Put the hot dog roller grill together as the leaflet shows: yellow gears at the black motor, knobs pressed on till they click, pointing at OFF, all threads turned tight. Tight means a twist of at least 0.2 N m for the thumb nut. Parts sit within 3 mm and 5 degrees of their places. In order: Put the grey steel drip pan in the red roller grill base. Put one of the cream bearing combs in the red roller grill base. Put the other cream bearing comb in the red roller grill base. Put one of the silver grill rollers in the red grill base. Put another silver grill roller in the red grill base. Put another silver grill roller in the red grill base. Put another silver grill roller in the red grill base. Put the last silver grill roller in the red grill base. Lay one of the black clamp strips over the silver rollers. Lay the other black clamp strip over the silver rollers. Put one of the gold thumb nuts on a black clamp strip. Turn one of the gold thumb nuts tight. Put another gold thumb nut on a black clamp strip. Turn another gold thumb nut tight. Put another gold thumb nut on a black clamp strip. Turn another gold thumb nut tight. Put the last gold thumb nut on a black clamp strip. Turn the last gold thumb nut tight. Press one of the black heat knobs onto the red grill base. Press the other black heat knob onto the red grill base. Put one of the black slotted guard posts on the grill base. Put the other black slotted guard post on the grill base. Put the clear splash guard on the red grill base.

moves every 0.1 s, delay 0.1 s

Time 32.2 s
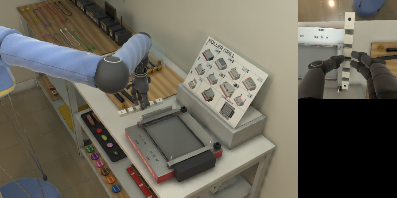C539 R488779580500600500454500589015t500481676i515519677m485519678e466661481

hold
R498498501
hold
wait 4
R512499502499499499500e503506503
R526500504e505505510
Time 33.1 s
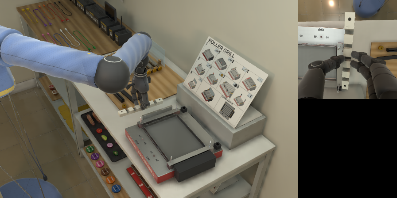C539 R489779581500600500454500589015t500481676i515519677m485519678e466662482

R533501506498500499500
R534500506498500498500
R531501505498499498500
R527501504498499498500
R517501502
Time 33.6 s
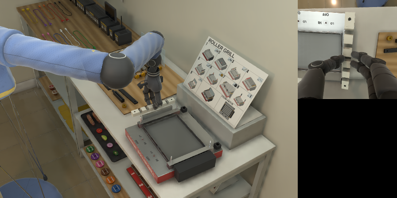C539 R507780584501600497453503588015t500481676i515519677m485519678e470662491

R508501501
R502502500
R499503500
R498503501
R498503501500500499500
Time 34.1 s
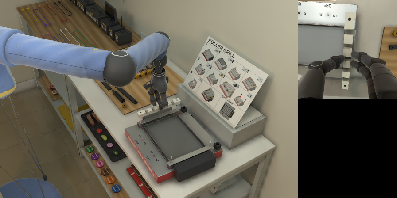C539 R511782584502600496453505588015t500481676i515519677m485518677e471663493

Re503488507
Re502488507
R499503500
Re503488506
Re503488506
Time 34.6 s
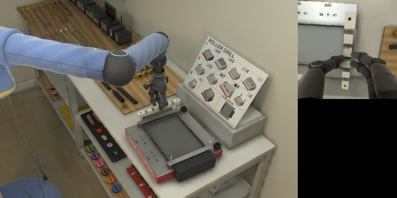C539 R511782584503600496453505588015t500481676i515519677m485519677e471663493

Re503488506
Re503488506
Re503488506
Re503488506
Re503488506
Re503488506
R499502501
R499501501
R500500501
Re502486507
R498502501
R498503500
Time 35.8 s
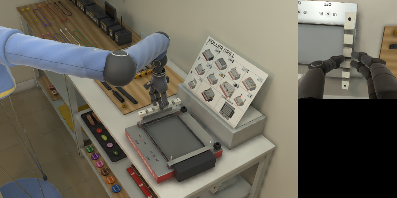C539 R512782584503600496453505588015t500481676i515519677m485518677e471663493

R498503500e502488507
Re502487507
Re502490506
Re502492505
Re502492505
Re502492505
Re502492505
Re501491506
Re501491506
Re501491506
Re501491506
R497502500
R496501499
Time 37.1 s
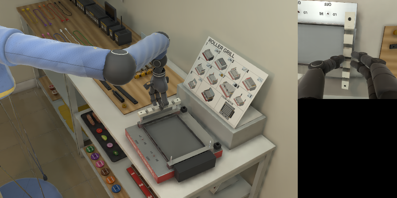C539 R512782584503600496453505588015t500481676i515519677m485518677e471662493

R496500499
R495501499
R496502499
R496503499
R497503500
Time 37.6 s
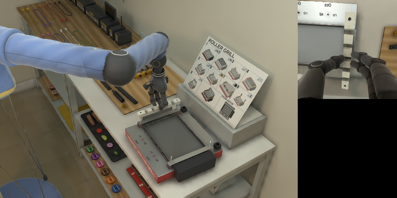C539 R511782584503600496453505588015t500481676i515519677m485518677e471662493

Re503492506
Re502492506
Re502493505
Re502493505
Re502493505
Rt500522491m500482493e502493505
Re501493505
Re501493505
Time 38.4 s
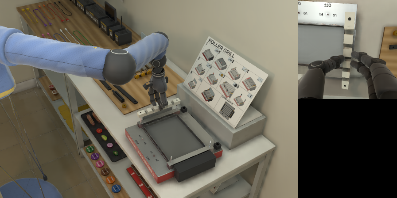C539 R511782584503600496453505588015t500481676i515518677m485518677e471662493

Re501493505
Re501493505
R498502499
R499501499
R499501499e502493504
R500501499
R500502499
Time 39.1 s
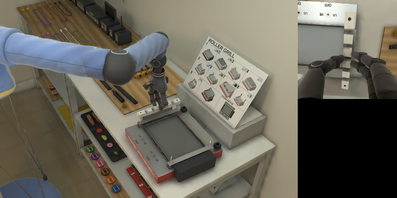C539 R511782584503600496453505588015t500481676i515518677m485518677e471662493

R499503500e501494505
hold
R498499501
hold
hold
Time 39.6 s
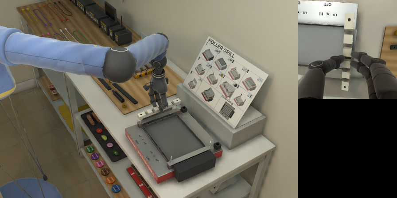C539 R511783583503600496453505588015t500481676i515518677m485518677e471660493

hold
R499497501
R498496502
R498496503
R497497503
R498499502
R498500502
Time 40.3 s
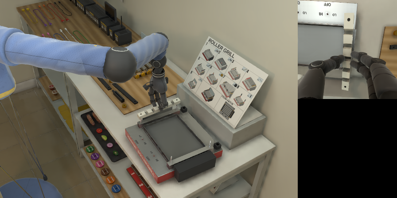C539 R511783584503600496453505588014t500481676i515518677m485518677e471660494

R498500501
hold
hold
hold
hold
R499498501
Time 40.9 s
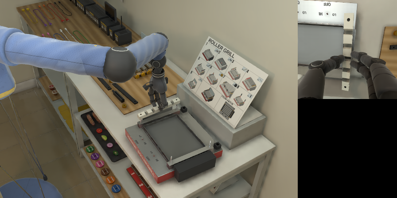C539 R511783584503600496452505588014t500481676i515518677m485518677e471660494

R499497501
R500497502
hold
R500498502
R500499502
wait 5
R500498501
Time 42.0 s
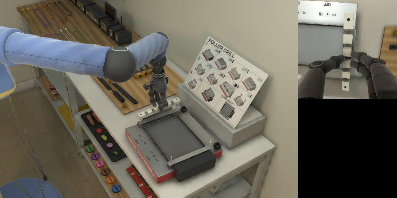C539 R511783584503600496453505588014t500481676i515518677m485518677e471660494

R501497500
R501497500
R501497500
R501498500
R500499501
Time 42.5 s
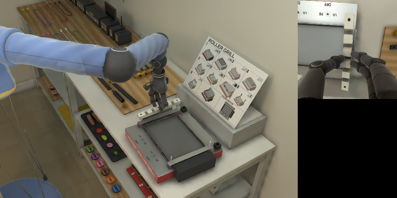C539 R511783584503600496453505588014t500481676i515518677m485518677e471660494

hold
R500499501
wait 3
R499498501
R499497500
R498497500t500523489
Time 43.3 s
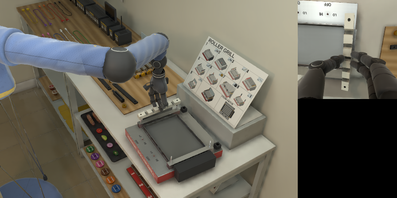C539 R511783584503600496453505588014t500481676i515518677m485518677e471660493

R497497499
R497498500
R498500500
hold
hold
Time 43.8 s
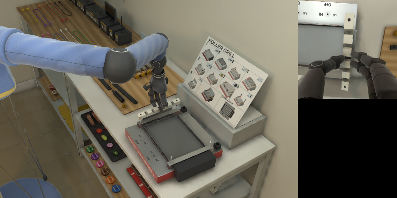C539 R511784583503600496453505588014t500481676i515518677m485518677e471660493

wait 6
R498498499
hold
hold
hold
R498497501
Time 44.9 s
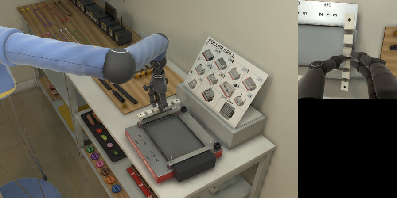C539 R511784583503600496453505588014t500481676i515518677m485518677e471660493

R497496502499500500500
R497496502
R497497503
R497498502
R497499502
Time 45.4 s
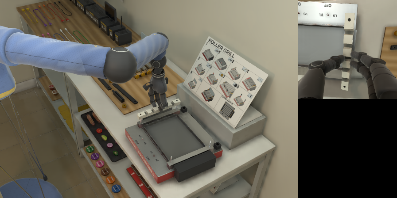C539 R511783583503600495453506588014t500481676i515518677m485518677e471660494

hold
hold
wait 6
R497498501i500484494m500484494
R497497501
R496496500
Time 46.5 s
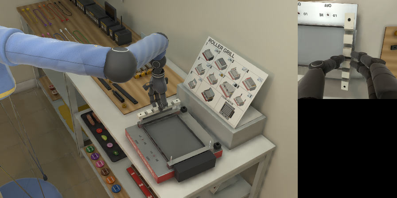C539 R511783583503600495453506588014t500481676i515518677m485518677e471660494

R496497500
R496499500
R497500499
R498500499
hold
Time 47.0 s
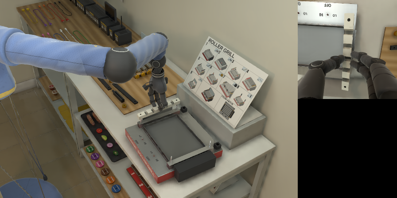C539 R511783584504600496453506588014t500481676i515518677m485518677e471660493

hold
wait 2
R498498500
R500497501
R502497502
R502497502
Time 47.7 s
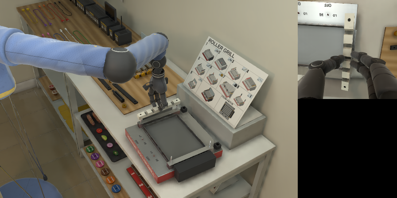C539 R511783584503600496453505588014t500481676i515518677m485518677e471660494

R501499502
R500500502
hold
hold
hold
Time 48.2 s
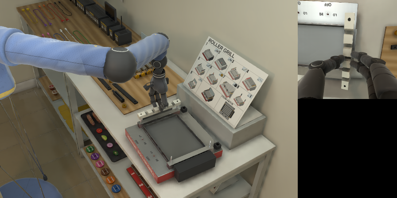C539 R512784584503600495453506588014t500481676i515518677m485518677e471660494

hold
hold
R500504502
R500510502
R499508502
hold
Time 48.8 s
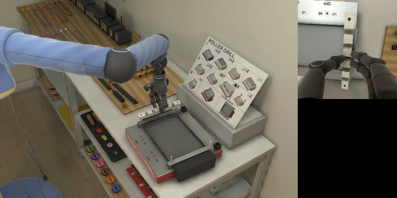C539 R512785584503600495453506588014t500482676i515518677m485518677e472661495

hold
R501502501
R502501501e500500499
R501501501e500500499
R499500502
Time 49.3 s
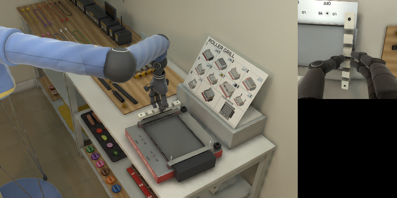C539 R512785584503600495453506588014t500482676i515518677m485518677e472661495

R497501503
R496501503
hold
hold
R499501504
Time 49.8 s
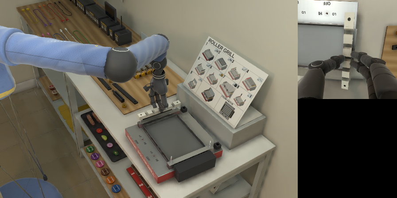C539 R512785584503600495453506588014t500482676i515518677m485518677e472661495

R500501504
R500501503
R500501501
R499501499
R499501498
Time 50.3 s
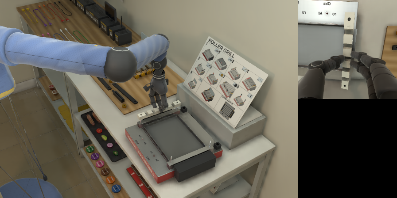C539 R512785584503600495453506588014t500482676i515518677m485518677e472661495

hold
hold
R499502501
R499504503
hold
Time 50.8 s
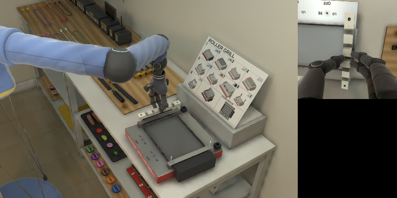C539 R512785584503600495453506588014t500482676i515518677m485518677e471661495

hold
hold
R497502502
R496500503
R498500502
R500500501
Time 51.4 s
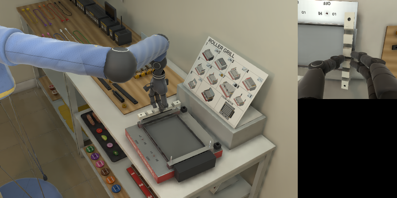C539 R512785584503600495453506588014t500481676i515518677m485518677e472661495

R502500501
R503500500
R504500501
R503500501
R500500500
